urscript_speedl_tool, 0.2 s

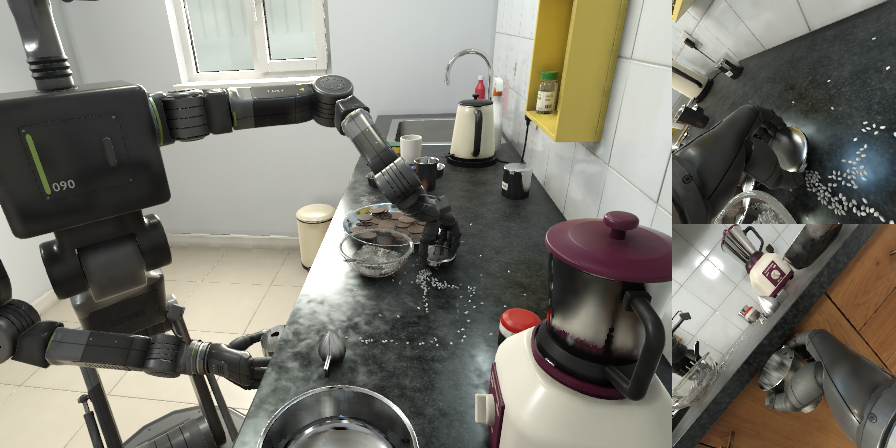R -138 556 655, 84 9 54, 54 0 -84, 68, tips 15 6 124, 20 88 125, 4 89 125, -13 89 121, -28 89 109. L 198 476 835, 1 100 1, -82 1 -57, 72, tips 14 -2 124, 22 -89 125, 4 -89 125, -13 -82 121, -28 -84 109. Camera 1410, -3 42 91, 100 6 0

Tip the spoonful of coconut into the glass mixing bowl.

speedl(in_tool([0.000, 0.000, 0.000, 0.00, 0.00, 0.00]), a=5) # right
rq_move(114) # right
set_thumb([0.000, 0.000, 0.000]) # right
set_index([0.000, 0.000, 0.000]) # right
set_middle([0.000, 0.000, 0.000]) # right
set_ring([0.000, 0.000, 0.000]) # right
set_little([0.000, 0.000, 0.000]) # right
speedl(in_tool([0.001, -0.002, 0.003, 0.00, 0.00, 0.00]), a=5) # left
rq_move(104) # left
set_thumb([0.000, 0.000, 0.000]) # left
set_index([0.000, 0.000, 0.000]) # left
set_middle([0.000, 0.000, 0.000]) # left
set_ring([0.000, 0.000, 0.000]) # left
set_little([0.000, 0.000, 0.000]) # left
